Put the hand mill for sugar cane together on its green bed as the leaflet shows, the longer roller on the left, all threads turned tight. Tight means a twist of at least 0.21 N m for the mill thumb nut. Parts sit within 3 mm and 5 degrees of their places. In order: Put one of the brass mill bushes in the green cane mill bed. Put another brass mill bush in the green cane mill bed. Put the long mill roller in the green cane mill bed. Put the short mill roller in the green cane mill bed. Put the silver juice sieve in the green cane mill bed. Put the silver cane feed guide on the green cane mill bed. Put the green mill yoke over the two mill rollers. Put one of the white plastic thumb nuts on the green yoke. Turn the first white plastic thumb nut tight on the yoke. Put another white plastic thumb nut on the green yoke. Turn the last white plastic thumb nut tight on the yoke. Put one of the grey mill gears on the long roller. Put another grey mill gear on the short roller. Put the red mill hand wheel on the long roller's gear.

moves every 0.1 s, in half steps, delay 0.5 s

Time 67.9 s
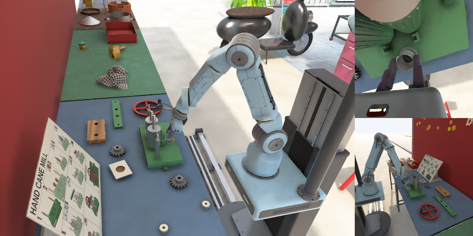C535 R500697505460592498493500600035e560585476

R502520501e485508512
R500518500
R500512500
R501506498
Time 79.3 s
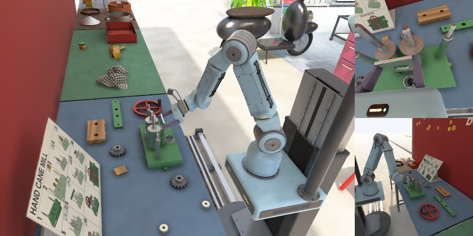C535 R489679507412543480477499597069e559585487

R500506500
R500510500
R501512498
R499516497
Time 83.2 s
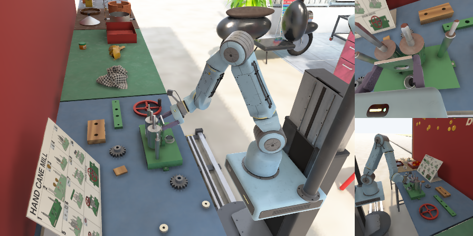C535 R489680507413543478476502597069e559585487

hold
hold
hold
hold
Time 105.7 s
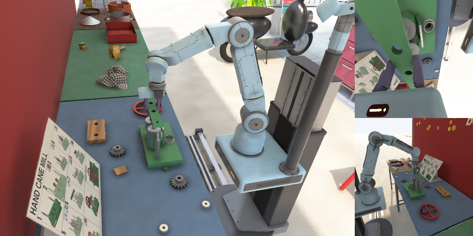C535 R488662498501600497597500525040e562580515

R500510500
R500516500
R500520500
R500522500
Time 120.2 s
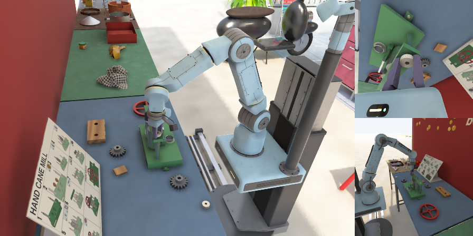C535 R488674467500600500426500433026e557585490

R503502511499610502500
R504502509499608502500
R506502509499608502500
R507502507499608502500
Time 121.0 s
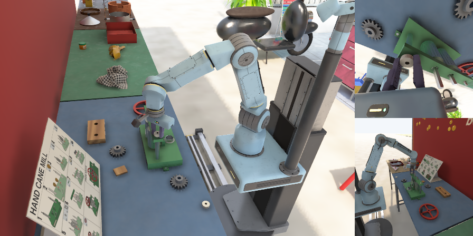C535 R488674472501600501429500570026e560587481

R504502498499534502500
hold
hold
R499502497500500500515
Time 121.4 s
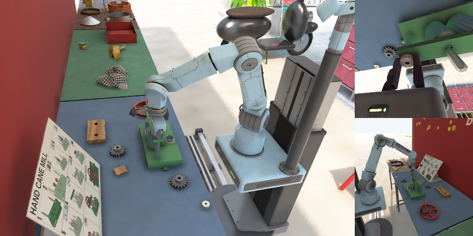C535 R490674473501600500499500600026e563588475

hold
hold
hold
R501502498
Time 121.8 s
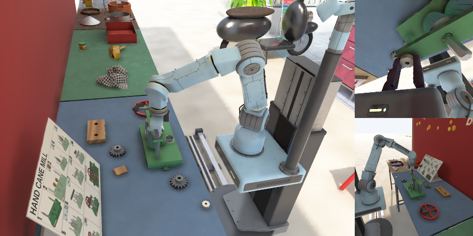C535 R490674473501600500509499600026e564589472

R500502504e500502496
R499502509500494500500e501504491
R496500507500474500500e498502496
R491500504500450500500e492498509
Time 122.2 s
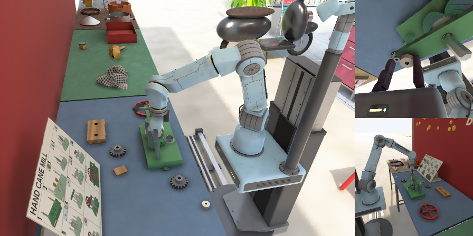C535 R490674473501600501509499600041e564589472

R487500499500418500500
R483500494500396500500
R485500490502386501500
R487500487502384501500
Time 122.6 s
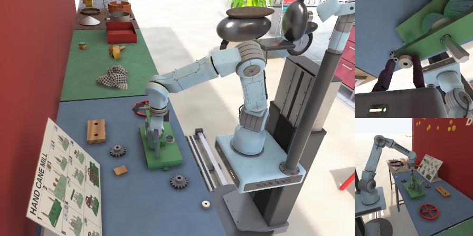C535 R490675474501600501496499600041e564590471

R489498484501386498500
R492500483501384498500
R496500481500382500500
R502500482502384501500
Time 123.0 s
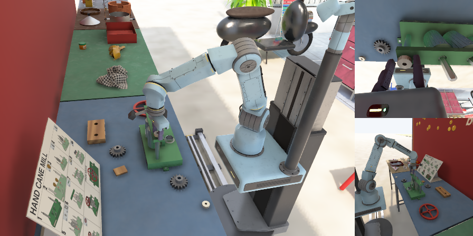C535 R487675473500600501435499576041e561588477

R504500482502384501500
R509500482501384498500
R514500485501384498500
R516500489502386501500
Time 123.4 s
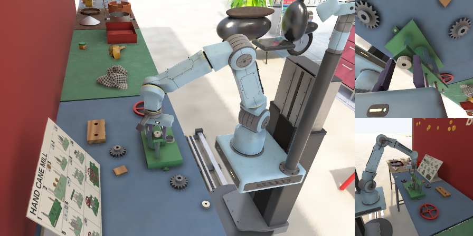C535 R485675469500600500400500499041e558587483

R519500493502386501500
R517500496500388500500
R517500499501392498500
R518500504502390501500
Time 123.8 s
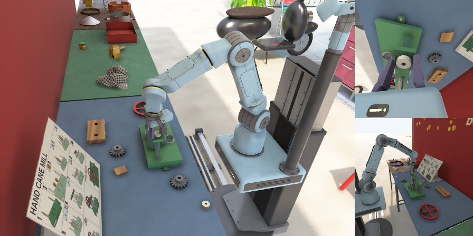C535 R487674465500600500436500423041e557586488

R517500506502392501500
R515500510500394500500
R511500512501396498500
R509500515502394501500
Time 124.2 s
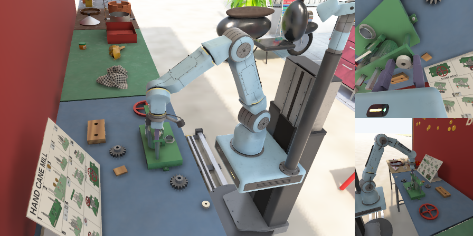C535 R491674465500600500516500401041e557584493

R507500516502394501500
R503500518500398500500
R501500517501400498500
R497500517503400499500
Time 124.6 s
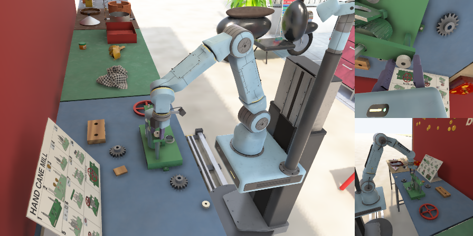C535 R494674467500600499582499442041e558583498

R493500515500400500500
R492500514500414500500
R494500510500430500491
R493500500500460500500
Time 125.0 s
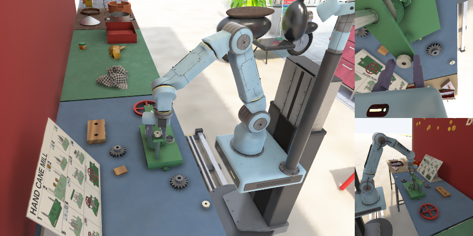C535 R495674471501600500597499526041e558582503

R491502492500484500475
R493500493500498500500
hold
hold
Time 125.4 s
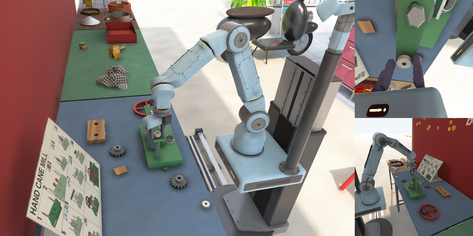C535 R494674473500600500569500572041e556583507

R498500499500502500500
R501500498500520500500
R503500495500544500500
R504500493500572500500
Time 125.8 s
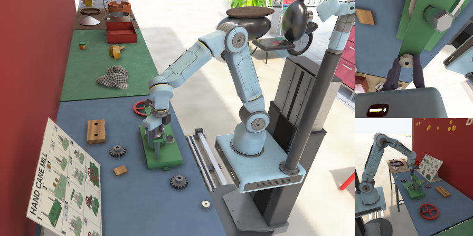C535 R492674472501600500564500577026e555583507

R504500490498594499500
R503500488498604499500
R500500488500604500500
R499500487500606500500
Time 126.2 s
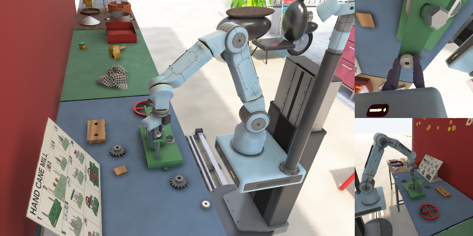C535 R493674471500600500580500561026e555583506

R496500488497608501500
R495500490497604501500
R492500490499606502500
R491500492500606500500
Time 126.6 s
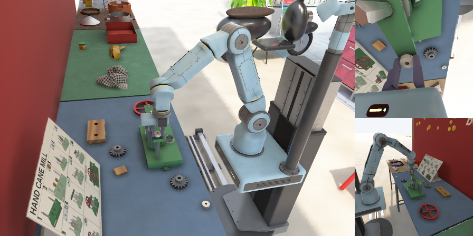C535 R493674469501600500600499499026e557583502

R490500494498606499500
R489500495497610501500
R489500498497610501500e504506472
R488500500497612501500
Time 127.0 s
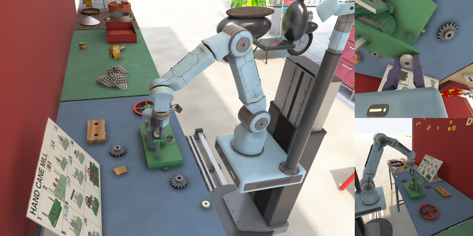C535 R492674467500600500568500427026e557583498

R489500503497610501500
R491500504497610501500
R491500506497614501500
R493500507497612501500
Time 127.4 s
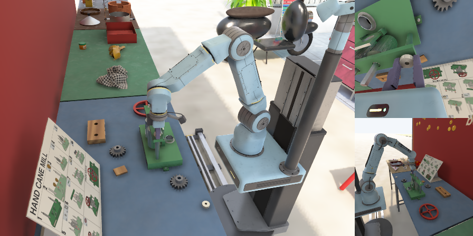C535 R490675466499600500483500401026e558585492

R495500508496614502500
R498500511496616502500
R501502510499616502500
R504502509499616502500
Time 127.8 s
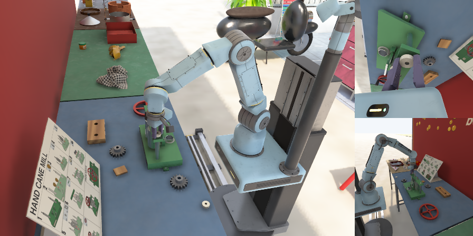C535 R487675468500600501416501446026e558586487

R505502508499616502500
R507502507499618502500
R508502505499616502500
R510502504499616502500
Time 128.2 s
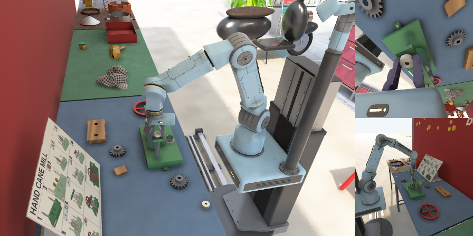C535 R487675470500600501404500530026e559587482

R509502501499600502500
R506502499499574502500
R504502498499546502500
hold
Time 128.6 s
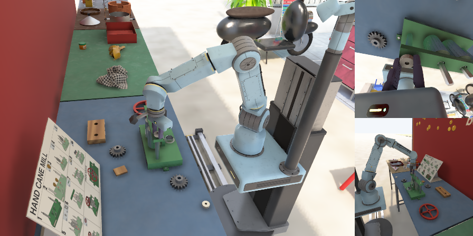C535 R489675472501600501452500587026e562589476

hold
R497502498499500502515
hold
hold
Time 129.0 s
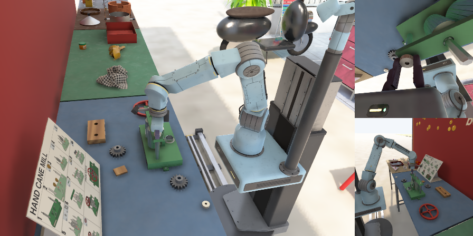C535 R491675473501600501509499600026e565590470

R499500497
hold
R501500503
R502500508
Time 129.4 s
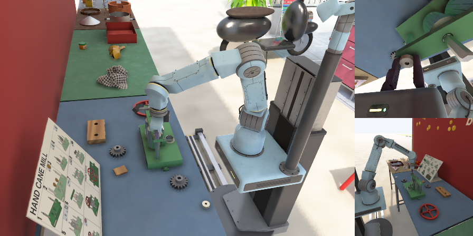C535 R490675473501600501509499600039e565590470

R499500509500480500500
R492502505500456500500
R488502500501428498500
R484500495501402498500
R484498492502386501500
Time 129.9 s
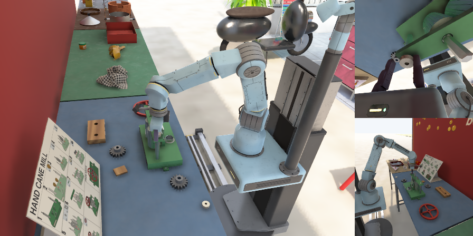C535 R490675473500600500509500600041e565590470

R484500488502384501500
R488500485500384500500
R492500483501386498500
R496500483502384501500
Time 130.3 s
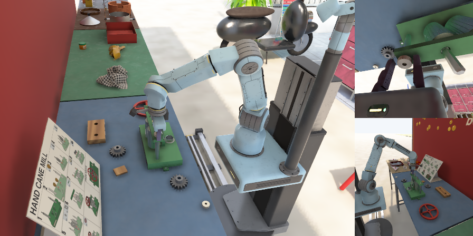C535 R488675473501600501459500591041e562589475

R498500480502384501500
R504500482501384498500
R509500482501386498500
R512500484500382500500
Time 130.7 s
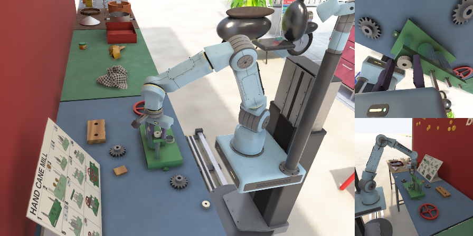C535 R486675471500600501404500528041e558588482

R515500488502382501500
R515500491502386501500
R518500495503390499500
R517500499503390499500
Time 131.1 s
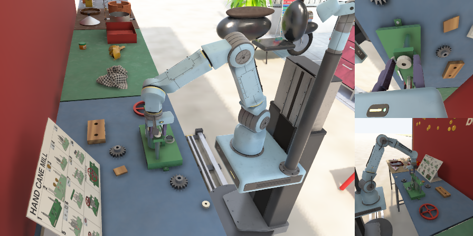C535 R486675467500600500417500444041e557587487

R520500503500388500500
R517500506500390500500
R515500510502392501500
R512500510503394499500
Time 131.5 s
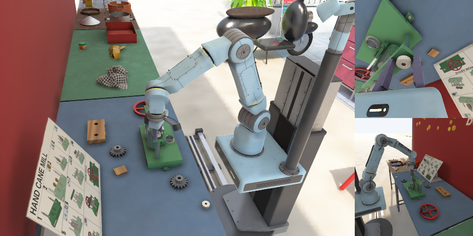C535 R490675464499600500488500401041e557585492

R510500514501392498500
R508500517500394500500
R504500519500396500500
R501500517502400501500
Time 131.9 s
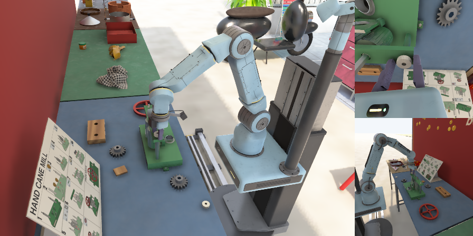C535 R494675466500600500572500430041e558584497

R497500517502398501500
R495498516501398498500
R492500514501410498500
R492502509500426500500
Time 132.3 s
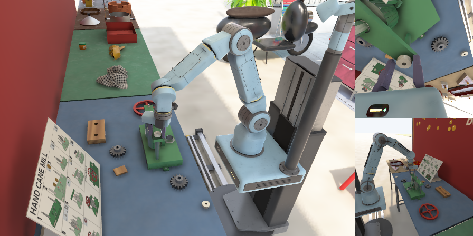C535 R495675469500600500600500501041e558583502

R493500503500452500491
R492500495500478500500
R493500493500494500478
hold
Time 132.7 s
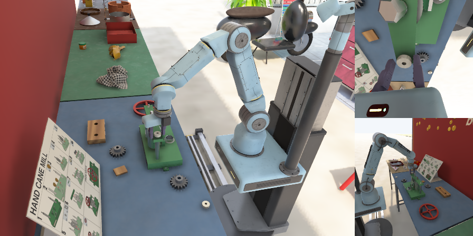C535 R494675472501600500579499561041e556583506

hold
hold
R498500499
hold
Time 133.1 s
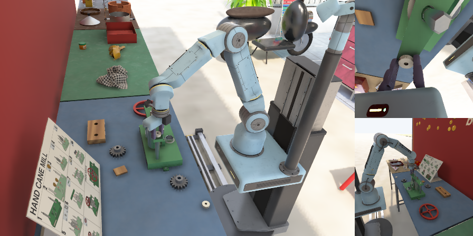C535 R492675472501600500564499577027e554584507

R499500497500514500500
R502500497500538500500
R503500492499564502500
R504500490499588502500
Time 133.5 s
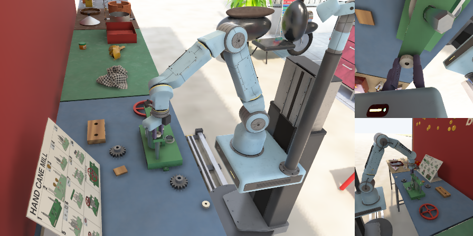C535 R492675472501600500564499577026e554584507

R503500488497602501500
R501500487497606501500
R499500487499606502500
R497500486499608502500
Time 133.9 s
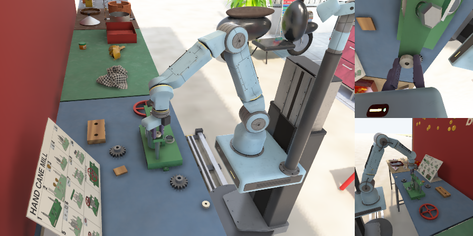C535 R493675471501600500581499558026e555583506

R494500487499608502500
R493500489499606502500
R492500490499608502500
R490500494497608501500
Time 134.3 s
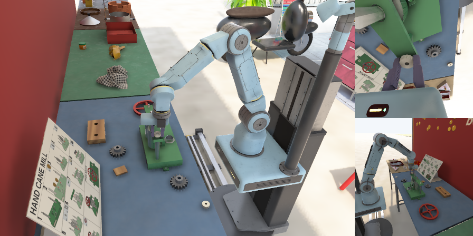C535 R493675469501600500599499485026e557583502

R489500495498610499500e502504471
R488500497498610499500
R488500500497610501500
R489500503497612501500
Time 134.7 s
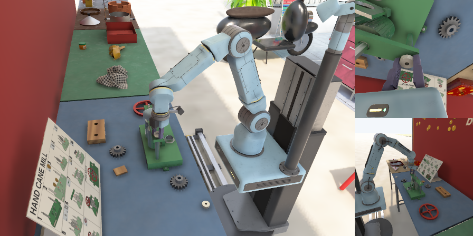C535 R492675467500600500559500419026e557584497

R490500505497612501500
R491500506497612501500
R493500507497612501500
R495500508497616501500
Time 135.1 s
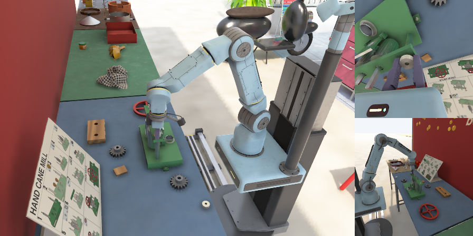C535 R490675466500600500480500402026e557585491

R496500510497616501500
R500500512499616502500
R503500511499616502500
R505500510499618502500
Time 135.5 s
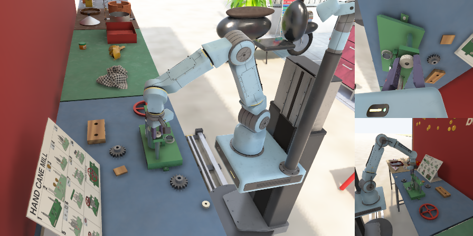C535 R487675468500600501408501460026e558586486

R506500509499618502500
R508500505499616502500
R510500504499618502500
R511500502499604502500
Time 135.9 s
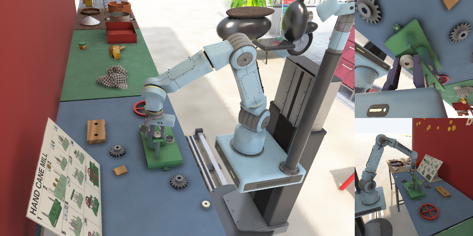C535 R487675471501600501410500544026e559587481

R507500500499582502500
R506500499499554502500
R501500498499524502500
hold
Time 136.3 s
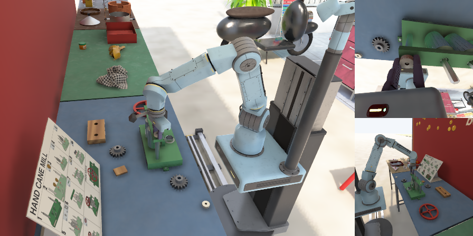C535 R489675473501600501476500597026e562589475

hold
R499500497500500500515
hold
hold
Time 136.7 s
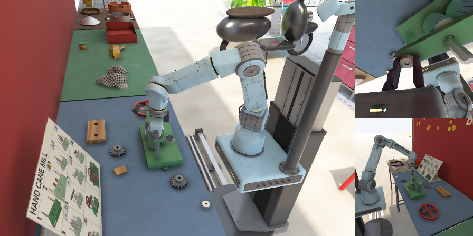C535 R490675473501600501509499600026e564590470

R499500497499498502500
hold
hold
R500500500
